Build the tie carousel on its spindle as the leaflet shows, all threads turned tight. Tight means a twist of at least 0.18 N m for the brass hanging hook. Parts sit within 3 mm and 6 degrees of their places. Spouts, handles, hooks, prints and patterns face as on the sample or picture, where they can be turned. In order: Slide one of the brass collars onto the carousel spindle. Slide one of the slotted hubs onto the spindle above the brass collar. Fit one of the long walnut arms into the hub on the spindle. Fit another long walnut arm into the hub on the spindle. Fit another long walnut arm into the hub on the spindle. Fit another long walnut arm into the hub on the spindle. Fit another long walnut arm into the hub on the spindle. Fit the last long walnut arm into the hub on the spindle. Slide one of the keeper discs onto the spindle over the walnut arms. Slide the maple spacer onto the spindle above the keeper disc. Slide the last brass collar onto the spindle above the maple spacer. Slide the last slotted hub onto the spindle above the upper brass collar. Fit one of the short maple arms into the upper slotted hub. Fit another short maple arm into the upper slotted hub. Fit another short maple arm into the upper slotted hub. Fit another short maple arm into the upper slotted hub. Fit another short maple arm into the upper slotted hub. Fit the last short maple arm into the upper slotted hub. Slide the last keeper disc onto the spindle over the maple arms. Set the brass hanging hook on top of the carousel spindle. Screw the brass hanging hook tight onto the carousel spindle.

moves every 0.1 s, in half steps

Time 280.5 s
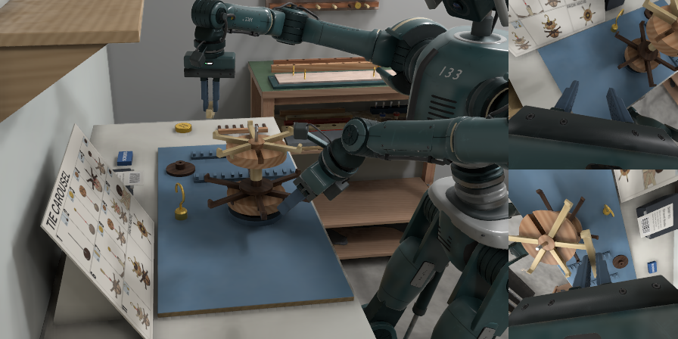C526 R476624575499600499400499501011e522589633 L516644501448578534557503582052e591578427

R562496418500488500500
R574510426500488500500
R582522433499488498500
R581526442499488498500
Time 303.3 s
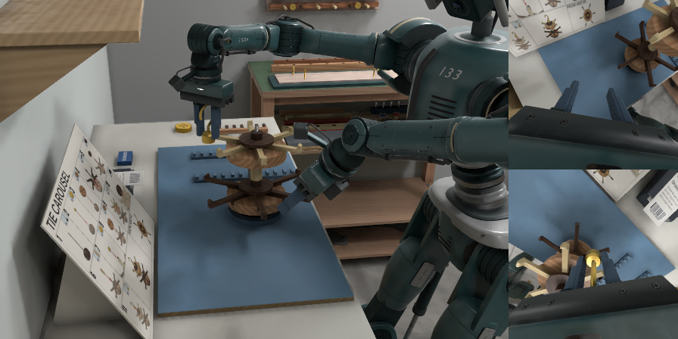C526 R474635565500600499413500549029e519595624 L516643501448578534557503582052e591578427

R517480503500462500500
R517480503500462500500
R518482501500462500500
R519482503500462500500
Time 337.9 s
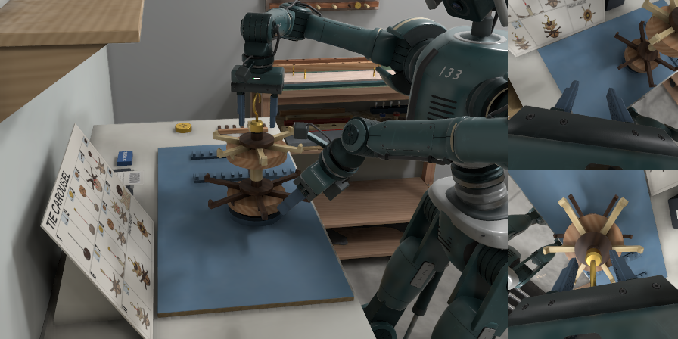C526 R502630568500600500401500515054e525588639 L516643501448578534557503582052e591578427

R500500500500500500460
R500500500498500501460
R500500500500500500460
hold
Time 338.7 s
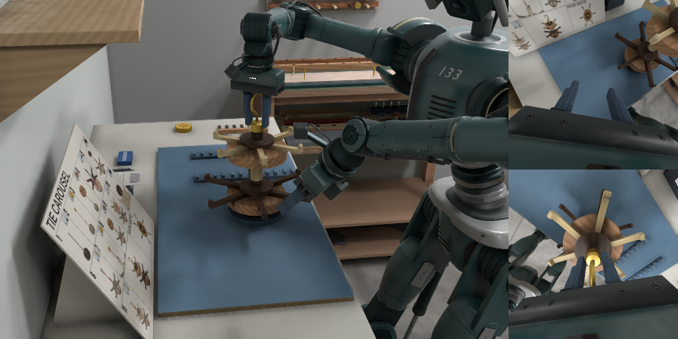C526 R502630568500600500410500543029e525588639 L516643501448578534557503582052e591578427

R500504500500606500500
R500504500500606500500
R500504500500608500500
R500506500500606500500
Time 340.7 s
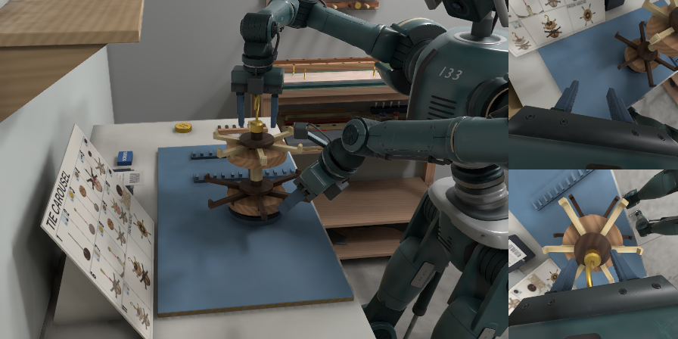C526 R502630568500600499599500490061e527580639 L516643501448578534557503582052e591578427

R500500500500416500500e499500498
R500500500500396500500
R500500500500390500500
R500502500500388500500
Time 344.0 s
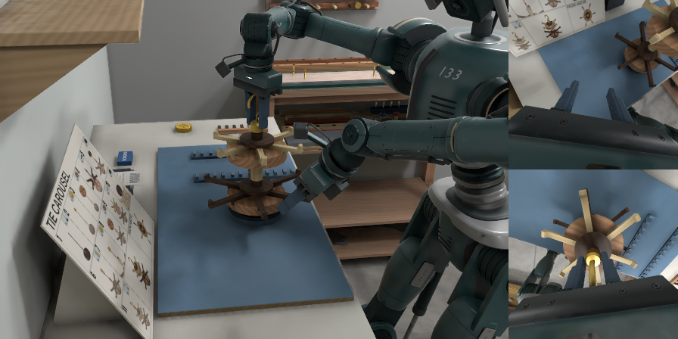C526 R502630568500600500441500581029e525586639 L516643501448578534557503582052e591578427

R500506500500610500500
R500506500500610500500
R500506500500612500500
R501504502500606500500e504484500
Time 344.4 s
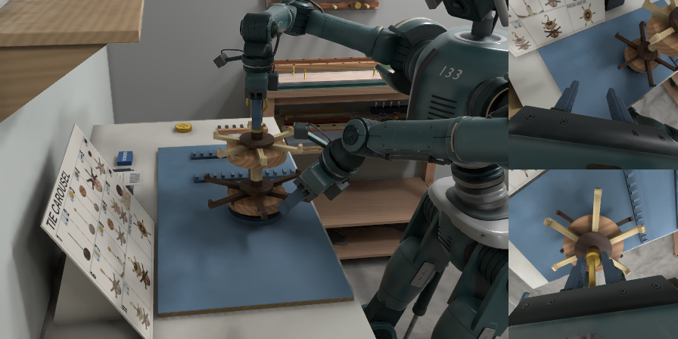C526 R502630568500600499519501598029e526585639 L516643501448578534557503582052e591578427

R501504502500570500500
R501504502500528500500
hold
hold
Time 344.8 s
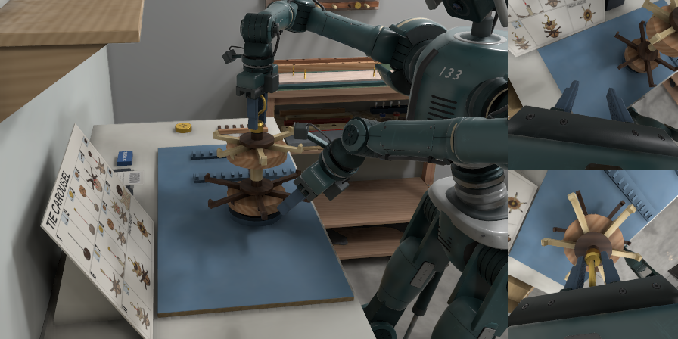C526 R502630568500600499548501588029e526583639 L516643501448578534557503582052e591578427

R500504500500544500500
R500504500500590500500
R501502502500610500500
R501502502500612500500
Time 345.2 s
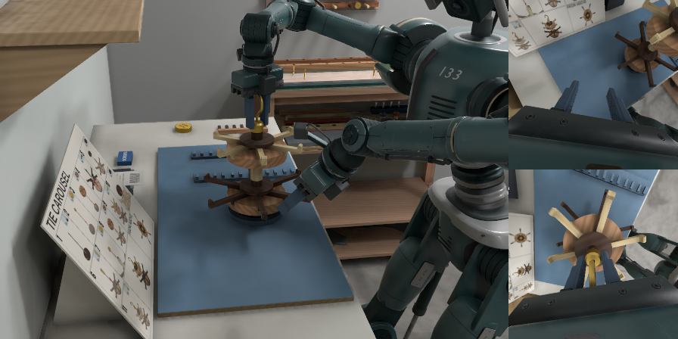C526 R502630568500600499585501552029e527582639 L516643501448578534557503582052e591578427

R501502502500610500500
R501500502500604500532e504484498
R501500502502566499500
R500500500500524500500
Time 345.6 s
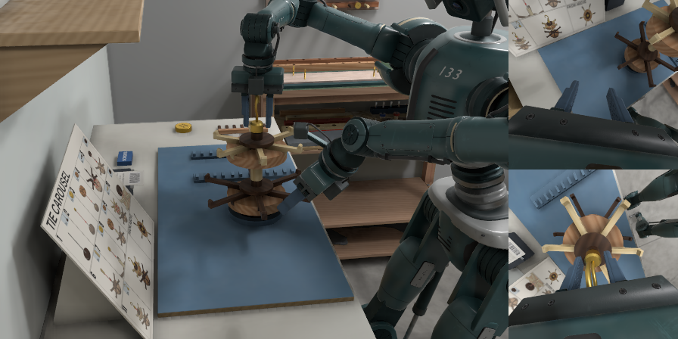C526 R502630568500600500599500486043e527579639 L516643501448578534557503582052e591578427

R500500500500504500500
hold
hold
R499500498500492500500
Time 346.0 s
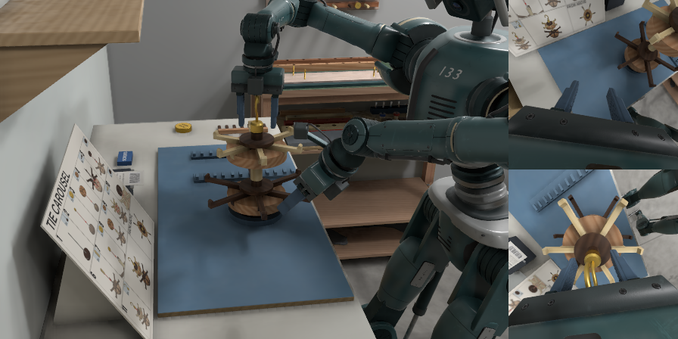C526 R502630568500600500599500485061e527579639 L516643501448578534557503582052e591578427

R499500498500456500500
R500500500500416500500
R501500502500396500500
R500500500500392500500
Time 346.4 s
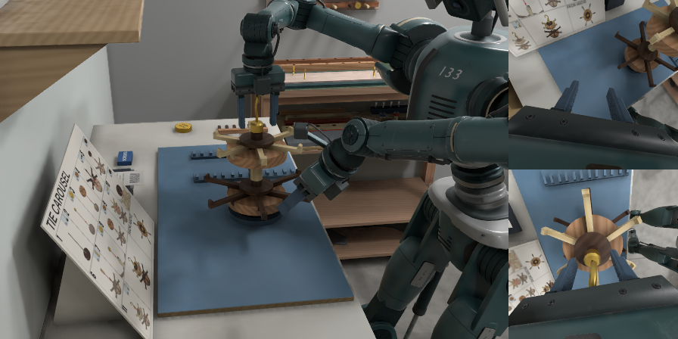C526 R502630568500600500594500535061e527581639 L516643501448578534557503582052e591578427

R500500500500392500500
R500500500500392500500e497508499
R500500500500392500500
R500500500500390500500
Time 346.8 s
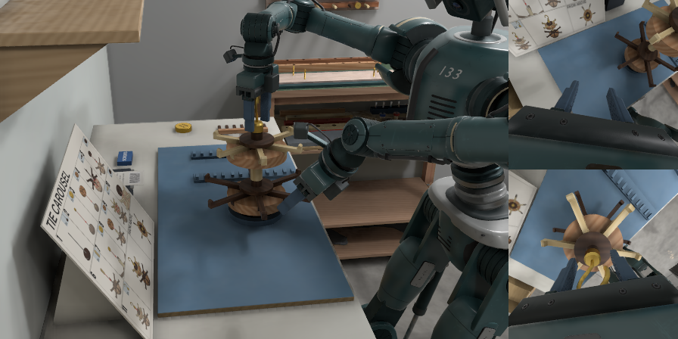C526 R502630568500600499541501591061e526583639 L516643501448578534557503582052e591578427

R500502500500390500500
R500500500500392500500
R500500500500392500500e499502498
R500500500500390500500
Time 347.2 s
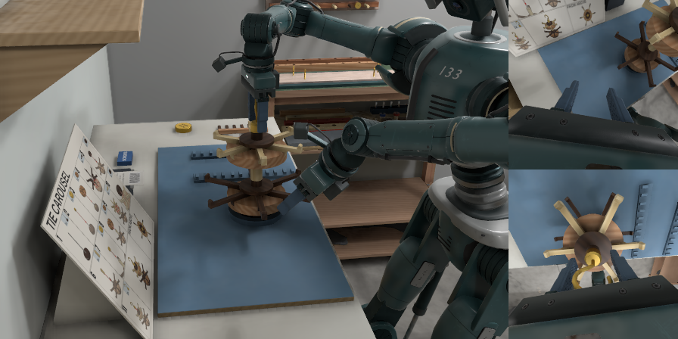C526 R502630568500600499463500593061e526585639 L516643501448578534557503582052e591578427

R500500500500392500500
R500500500500390500500
R500500500500392500500
R500500500500392500500
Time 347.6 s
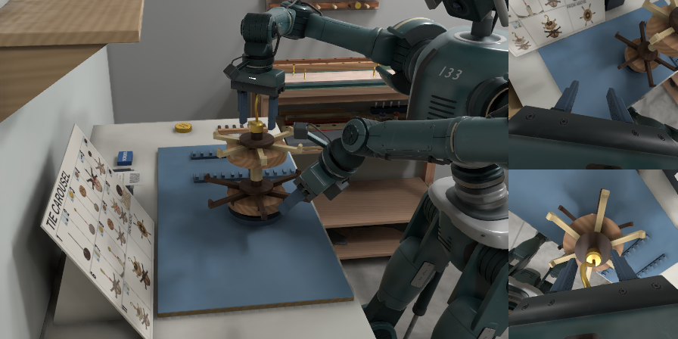C526 R502630568500600499408500538061e525587639 L516643501448578534557503582052e591578427

R499500498500392500500
R500500500502392499500e498500496
R500500500502392499500
R500500500500392500500
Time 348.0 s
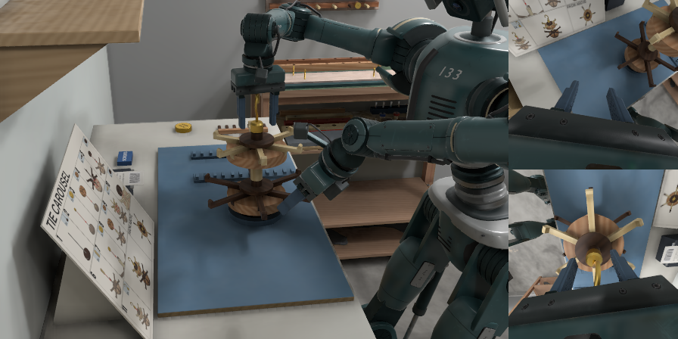C526 R502630568500600500408500461061e525588638 L516643501448578534557503582052e591578427

R500502500499392498500
R500500500499390498500
R500500500500392500500
R500500500500392500500
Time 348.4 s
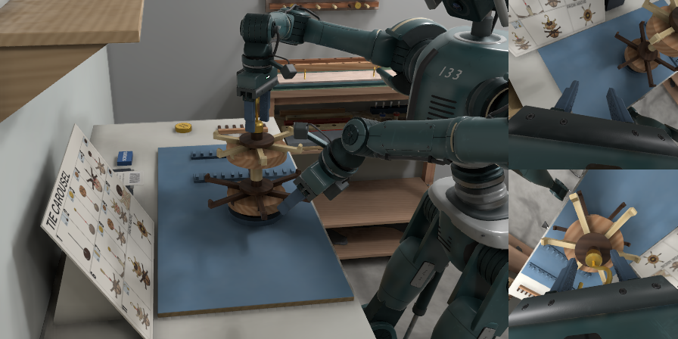C526 R502630568500600500464499407061e524591638 L516643501448578534557503582052e591578427

R500500500500394500500e500502500
R500500500500392500500
R500500500500392500500
R500500500500390500500
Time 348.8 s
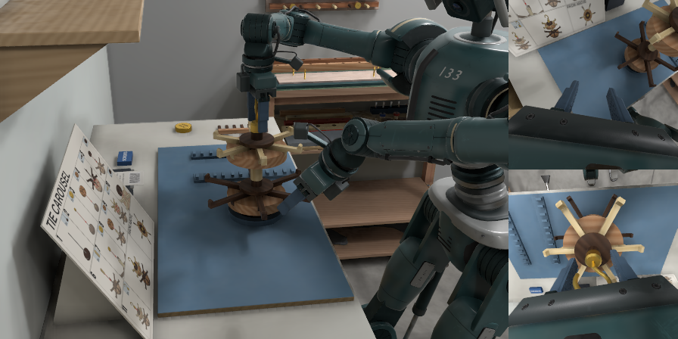C526 R502630568500600499541500409061e524592638 L516643501448578534557503582052e591578427

R500500500500392500500
R500500500500400500500
R500500500500436500500
R500500500500476500500
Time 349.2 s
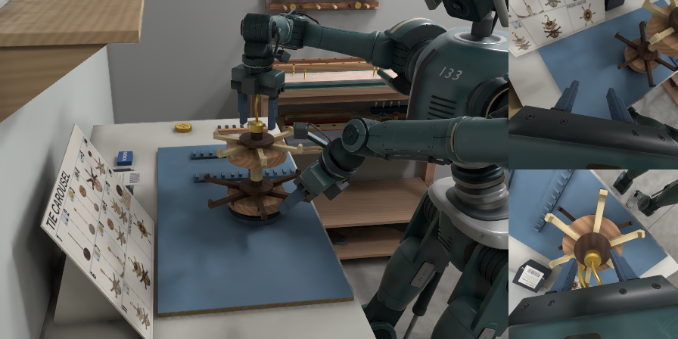C526 R502630568500600499588500453061e524594638 L516643501448578534557503582052e591578427

hold
R500500500500500500460
R500500500500500500460
R500500500500500500460
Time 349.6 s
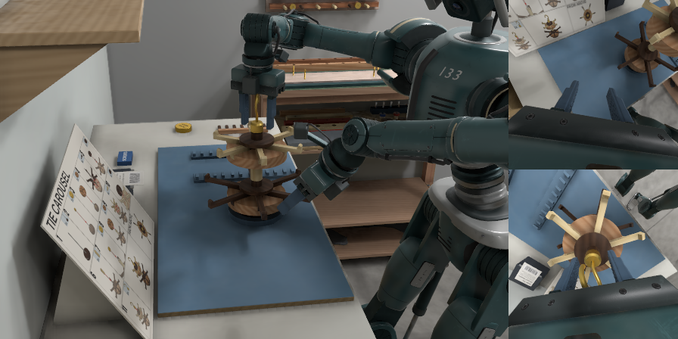C526 R502630568500600499589500455048e524594638 L516643501448578534557503582052e591578427

R500500500500500500460
R500500500500500500461
hold
R502500499500508500500
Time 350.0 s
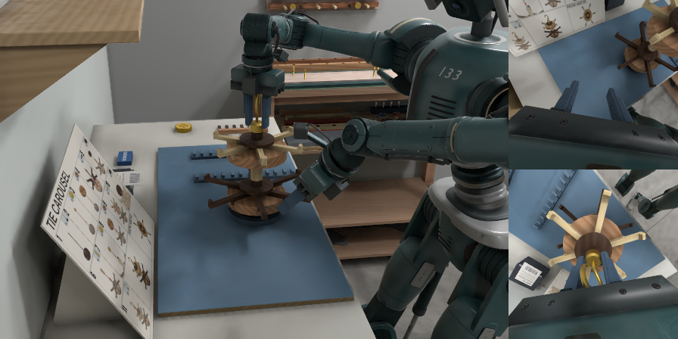C526 R502630568500600499589500455029e524594638 L516643501448578534557503582052e591578427

R502500499500544500500e501492502
R500502500500584500500
R500502500500604500500
R500504500500608500500
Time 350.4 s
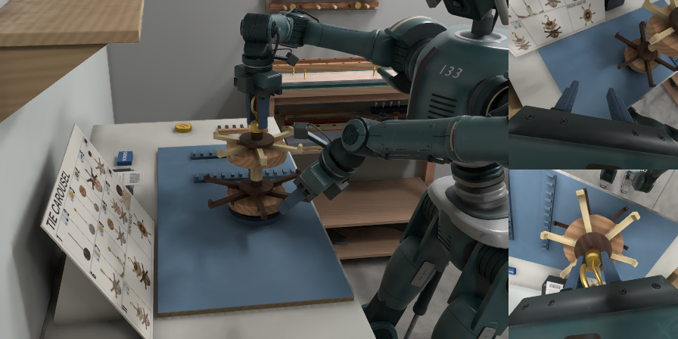C526 R502630568500600499556499417029e524593638 L516643501448578534557503582052e591578427

R502504499502608499500e502488499
R500504500502610499500
R500506500500608500500
R500506500500608500500
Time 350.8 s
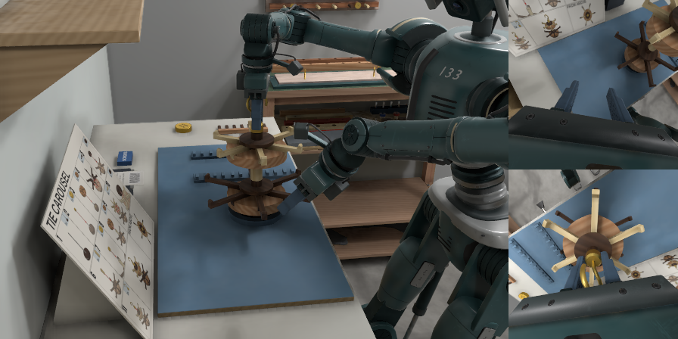C526 R502630568500600499479499402029e524591638 L516643501448578534557503582052e591578427

R500506500500606500500
R501506502500608500500
R501506502500608500500
R501506502500610500500e502488499
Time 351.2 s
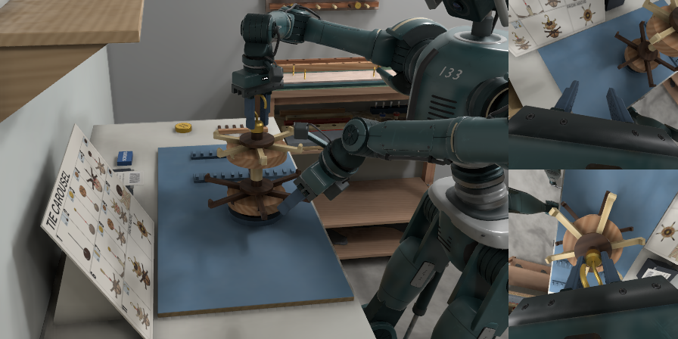C526 R502630568499600499416499445029e525590639 L516643501448578534557503582052e591578427

R501506502500610500500
R501506502500610500500
R501506502500608500500
R501506502500608500500
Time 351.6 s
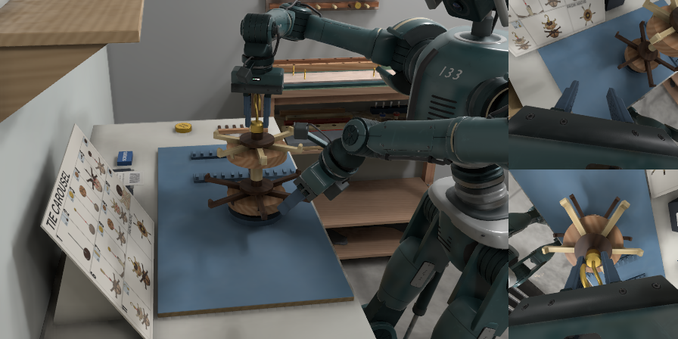C526 R501630568499600499402500522029e525588639 L516643501448578534557503582052e591578427

R501506502502608499500
R503506501502608499500e503488501
R503506501500610500500
R503506501500608500500
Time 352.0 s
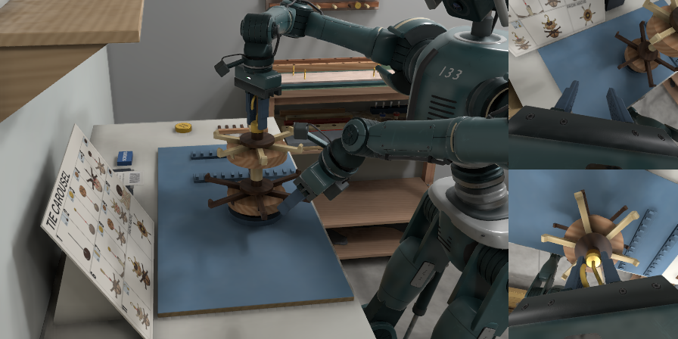C526 R501630568499600499439500579029e526586639 L516643501448578534557503582052e591578427

R503506501499608498500
R503506501499608498500
R503506501499608498500e502490499
R502506499499608498500
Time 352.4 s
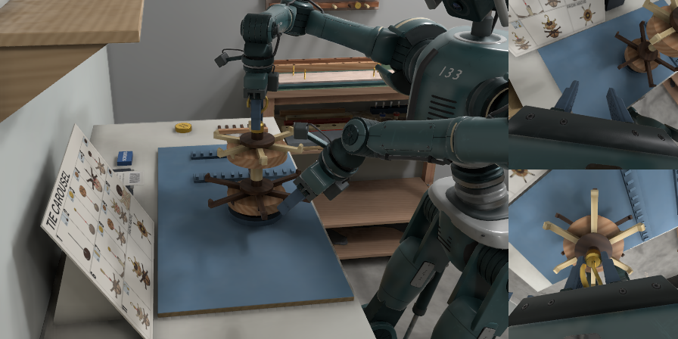C526 R501630568499600499524501597029e526584639 L516643501448578534557503582052e591578427

R502504499500610500500
R502504499500610500500
R502504499500608500500e504486498
R502502499499606498500
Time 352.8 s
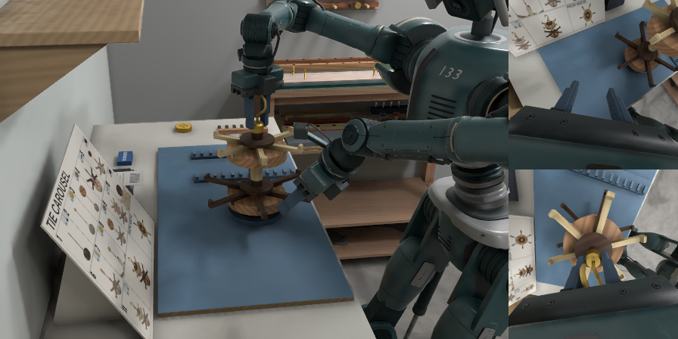C526 R501631568499600500586501551029e527582639 L516643501448578534557503582052e591578427

R502502499500608500500
R502500499500600500532
R500500500500564500500e504486498
R500500500500526500500
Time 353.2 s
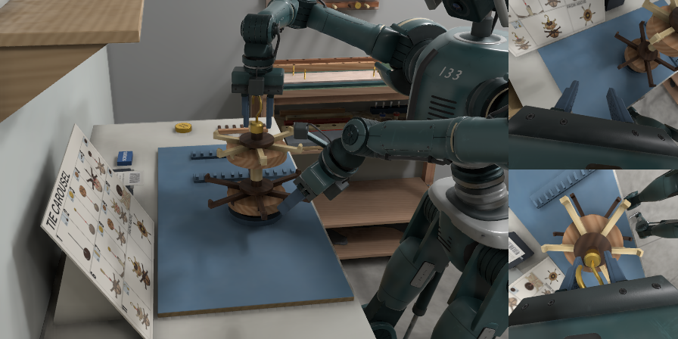C526 R502631568499600500599500487044e527579639 L516643501448578534557503582052e591578427

hold
hold
hold
R500500500500492500500
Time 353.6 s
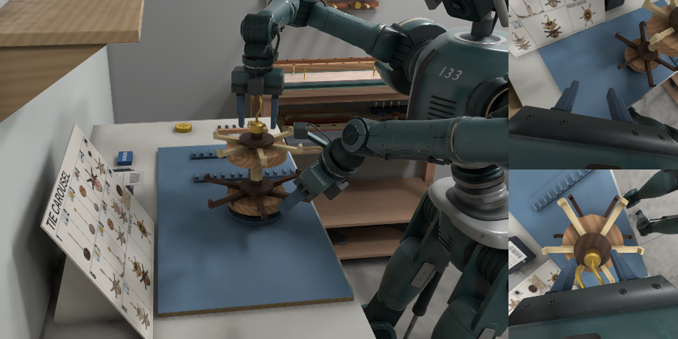C526 R502631568500600500599500485061e527579639 L516643501448578534557503582052e591578427

R500500500500456500500
R500500500500416500500
R498500501500396500500
R498500501500392500500
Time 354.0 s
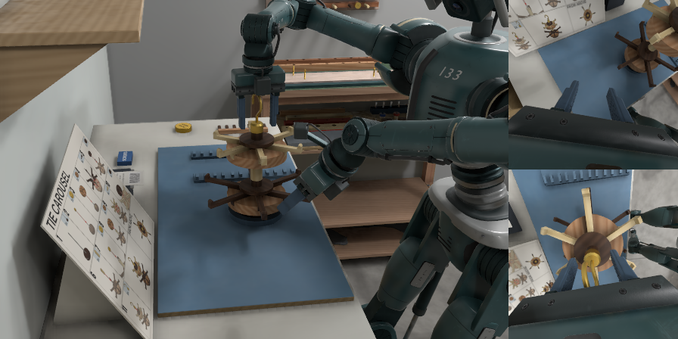C526 R502631568500600499594501535061e527581639 L516643501448578534557503582052e591578427

R500500500500392500500
R502500499500390500500e497506499
R500500500500392500500
R500500500500400500500
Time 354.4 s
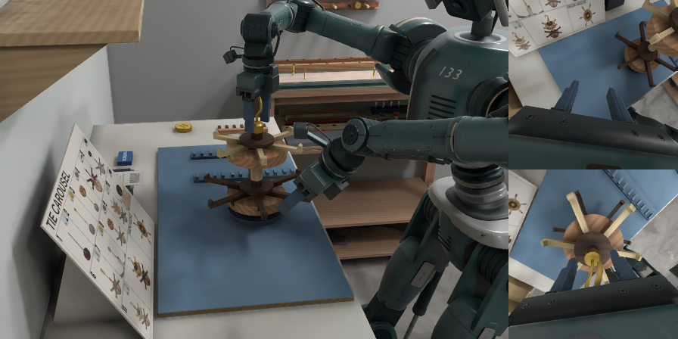C526 R502630568500600499541501591061e526583639 L516643501448578534557503582052e591578427

R500502500500436500500
R500500500500476500500
hold
hold
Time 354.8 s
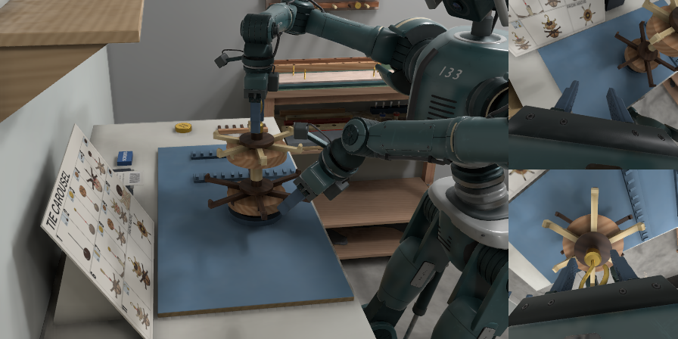C526 R502631568500600499513501599061e526584639 L516643501448578534557503582052e591578427

R500500500500456500500
R500500500500412500500
R500502500500394500500
R500500500500392500500e498502496
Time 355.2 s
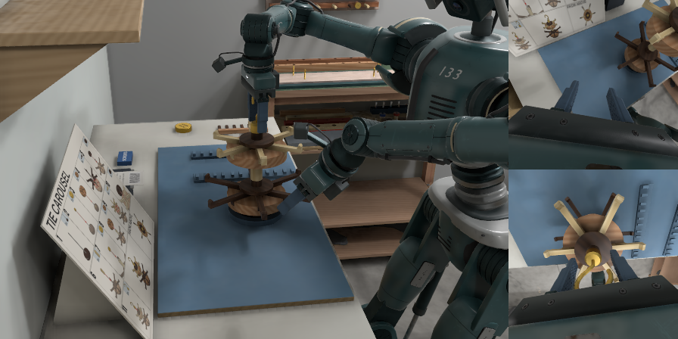C526 R502631568500600499463501593061e526586639 L516643501448578534557503582052e591578427

R500500500500392500500
R500500500500392500500
R500500500500392500500
R500500500500392500500
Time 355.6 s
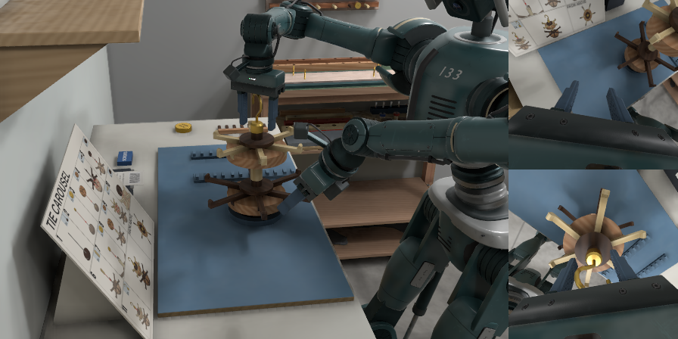C526 R502631568500600499412500548061e525587639 L516643501448578534557503582052e591578427

R500500500500392500500
R500500500500390500500
R500502500500392500500e498502496
R500500500500394500500
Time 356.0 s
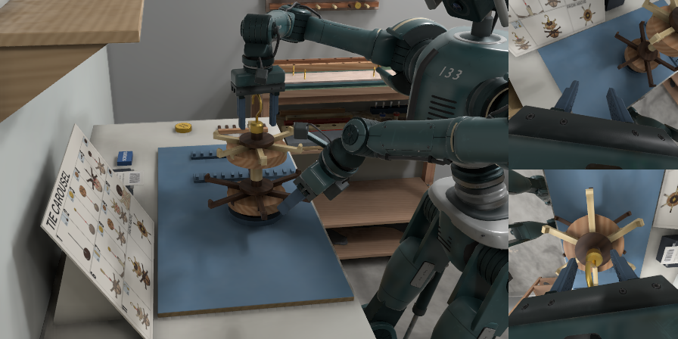C526 R502631568500600499408500461061e525589639 L516643501448578534557503582052e591578427

R500498500500392500500
R500500500500392500500
R500502500500390500500
R500500500502392499500
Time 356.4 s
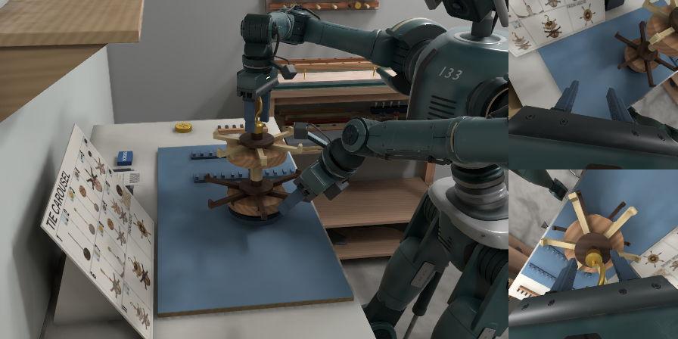C526 R502631568500600499454499411061e525591639 L516643501448578534557503582052e591578427

R500500500502392499500
R499500498500392500500e498500496
R500500500500390500500
R500500500500390500500
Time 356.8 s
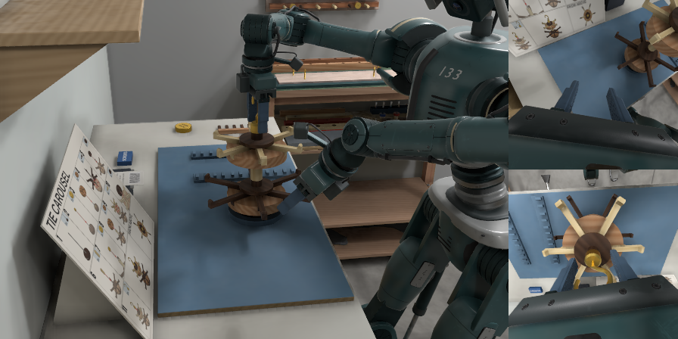C526 R502631568500600500541500409061e524592638 L516643501448578534557503582052e591578427

R500500500500394500500
R500500500500400500500
R500500500500436500500
R500500500500476500500
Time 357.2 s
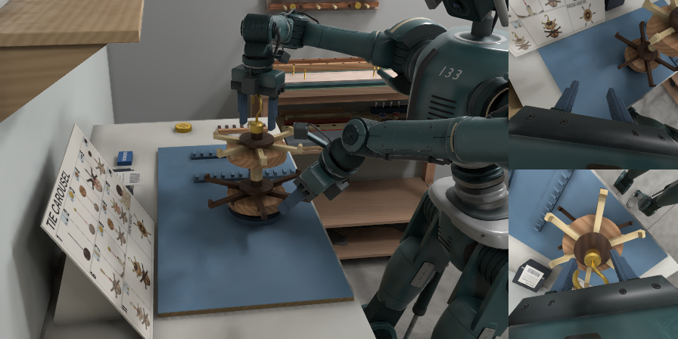C526 R502631568499600499589500453061e524594638 L516643501448578534557503582052e591578427

R500500500
R500500500502500499460
R500500500502500499460
R500500500500500500460
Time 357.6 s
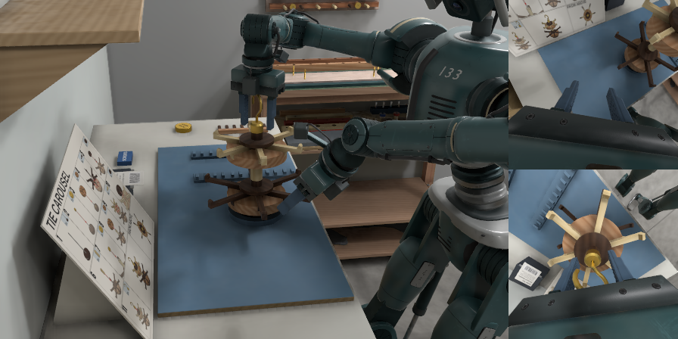C526 R502631568500600500589500455053e524593638 L516643501448578534557503582052e591578427

R500500500500502500460
R500500500500502500460
hold
R502500499500506500500
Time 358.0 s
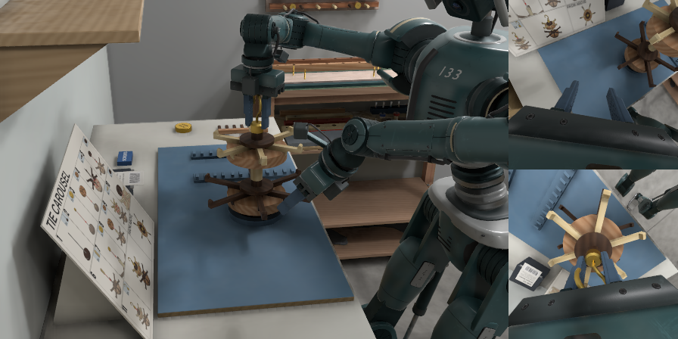C526 R502631568500600500589500455029e524593638 L516643501448578534557503582052e591578427

R502502499500544500500
R500502500498584501500e502494505
R500504500498604501500
R500504500500608500500
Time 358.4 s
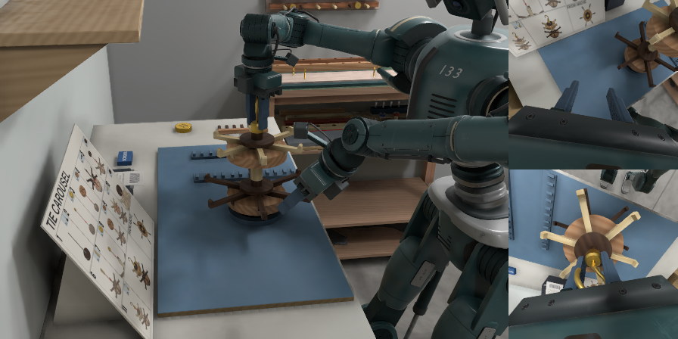C526 R502631568500600500556500417029e524592638 L516643501448578534557503582052e591577427

R500506500500608500500
R500506500500608500500e503490503
R502506499501610502500
R503506501501610502500
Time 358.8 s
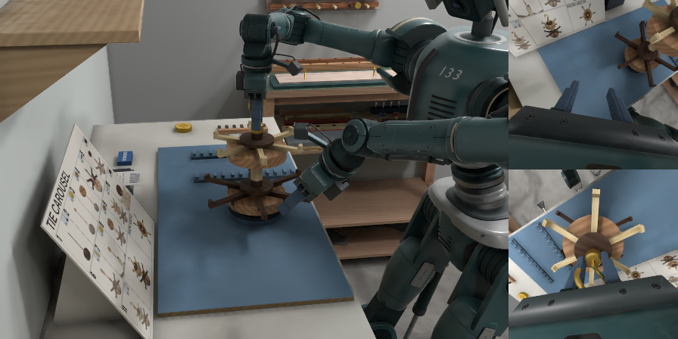C526 R502631568500600499490499401029e524591638 L516644501448578534557503582052e591578427

R501508502501608502500
R501508502500608500500
R500508500500608500500
R500508500502608499500e502488499
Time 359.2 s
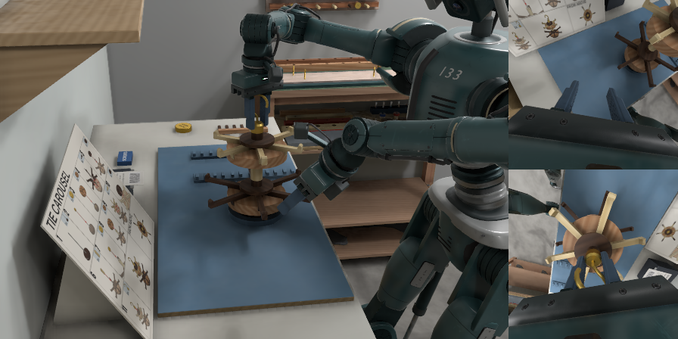C526 R502631568500600499416499446029e525590639 L516643501448578534557503582052e591578427

R501508502502608499500e503486501
R503508501503606501500e502496504
R503506501502606499500e500498500
R501508502502608499500
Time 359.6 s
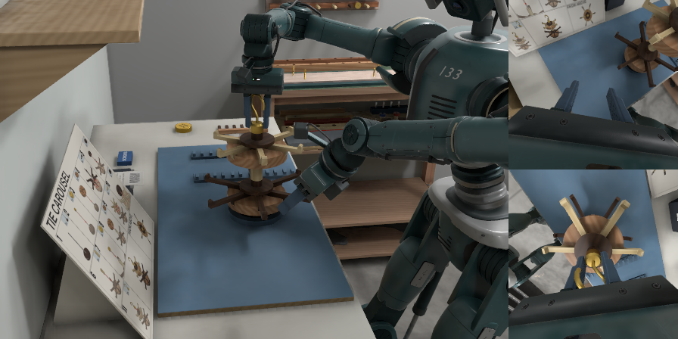C526 R501631568500600499403500522029e525588639 L516643501448578534557503582052e591578427

R501508502502608499500
R503506501502608499500
R503506501502610499500e502488499
R503508501502608499500
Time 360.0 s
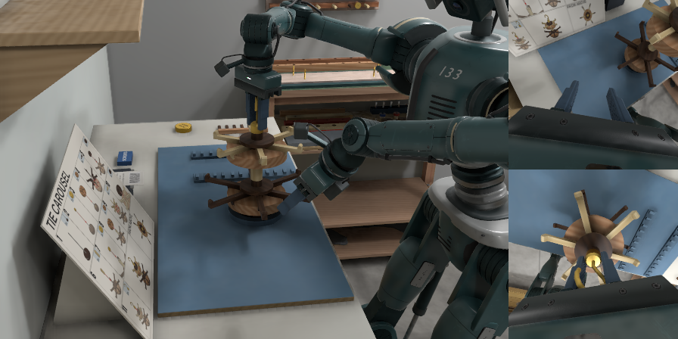C526 R501631568499600499448501585029e525586639 L516643501448578534557503582052e591578427

R503508501502608499500
R503508501502608499500
R503506501501608497500
R503506501501608497500e503490501
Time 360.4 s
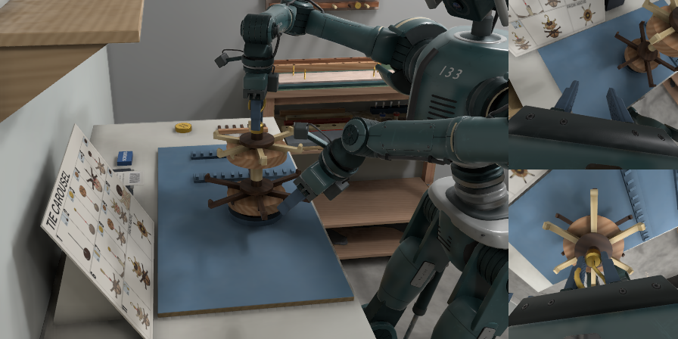C526 R501631568499600499525501597029e526585639 L516643501448578534557503582052e591578427

R503506501499606498500
R503504501499608498500
R502504499499608498500
R502502499499608498500e504486498
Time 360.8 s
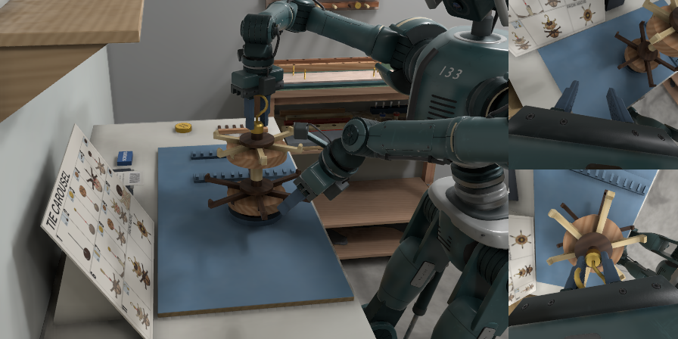C526 R501631568499600500586501551029e526582639 L516643501448578534557503582052e591578427

R502502499500608500500
R503502501500602500532
R501502502499564498500e504486500
R500500500
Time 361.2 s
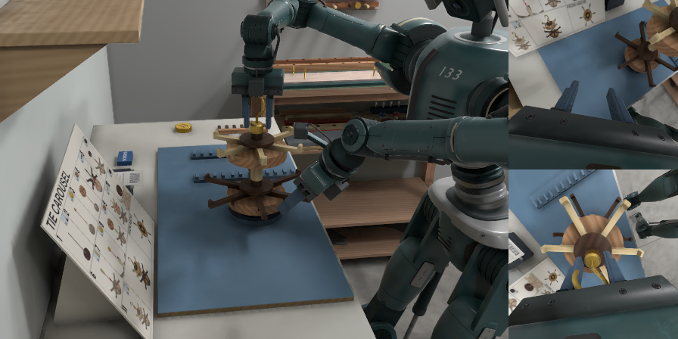C526 R502631568500600500599500489038e527579639 L516643501448578534557503582052e591578427

R500498500500504500500
hold
hold
R500500500500492500500
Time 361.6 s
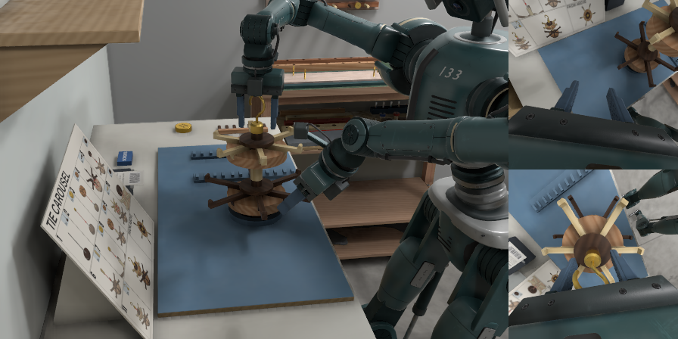C526 R502631568500600500599500484061e527578639 L516643501448578534557503582052e591578427

R500500500500456500500
R500500500500416500500
R500500500500396500500
R500500500500392500500
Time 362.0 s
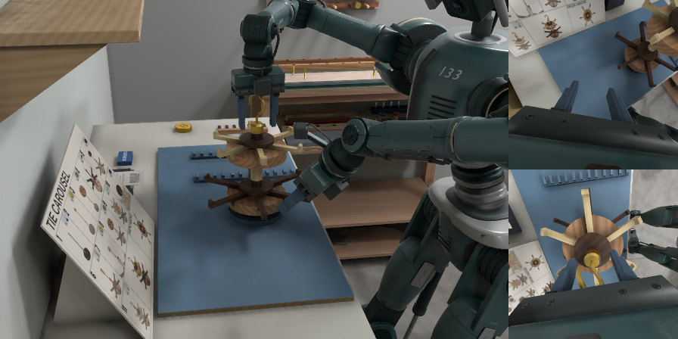C526 R502631568500600500594500534061e527580639 L516643501448578534557503582052e591578427

R500500500500390500500
R500500500500392500500
R500502500500392500500
R499500498500390500500e498506501
